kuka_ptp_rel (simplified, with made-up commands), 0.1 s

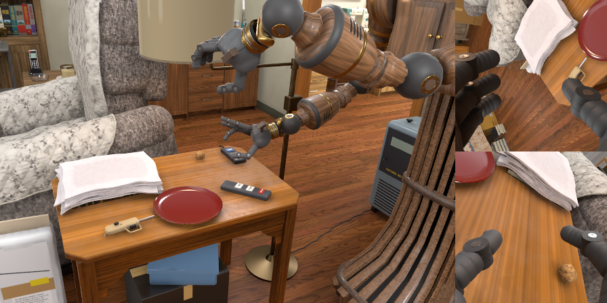R joints -21 23 93 -71 -12 144, 511 -425 115, 93 -19 -30, 6 -75 66, 53, tips 0 -36 145, 23 102 130, 0 35 146, -23 103 129. L joints 59 -17 55 36 -87 -41, 741 -112 461, 20 -76 -61, -40 51 -76, 56, tips 0 38 145, 23 -36 147, 0 -36 147, -23 -36 147. Torso joints 749. Camera 1111 655 663, -43 -80 -42, -89 46 5

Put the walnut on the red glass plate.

R: PTP_REL {A1 0.85, A2 -0.55, A3 -0.53, A4 2.54, A5 -2.31, A6 0.18}
R: GRIP(53.6)
L: PTP_REL {A1 1.02, A2 -0.40, A3 -1.82, A4 1.31, A5 0.29, A6 -3.98}
L: GRIP(56.2)
